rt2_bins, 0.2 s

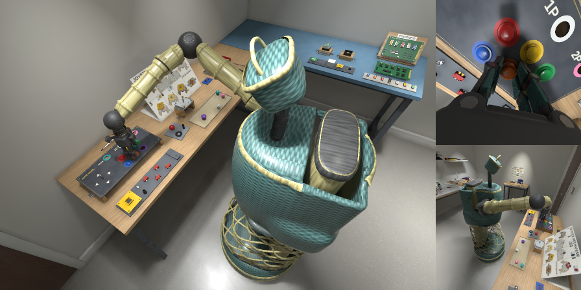R 734 70 80, 0 0 -100, 33 -94 0, 30. Base. Camera 28 513 980, 27 -55 -79, -93 -37 -5

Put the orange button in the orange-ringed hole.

0 127 128 124 128 130 128 255 128 128 128
